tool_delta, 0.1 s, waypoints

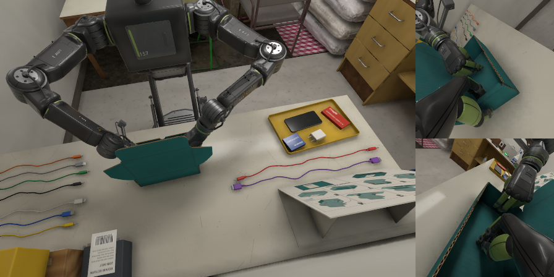R -225 740 352, 3 100 1, 98 -3 18, 0, tips 15 50 118, 25 44 124, 5 36 120, -10 41 61, -22 40 55. L -91 719 376, 10 98 -15, 97 -6 25, 6, tips 15 -32 124, 22 -53 123, 6 -53 123, -10 -43 54, -22 -42 51. Base. Camera 755, -4 85 52, 100 5 0

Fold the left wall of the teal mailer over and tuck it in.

R501498512502502499500t494495502i505507502m494513507r500500500l500500500 L506500517500502500494t501484495i500501499m500502499r500500502l500500500 B501500500
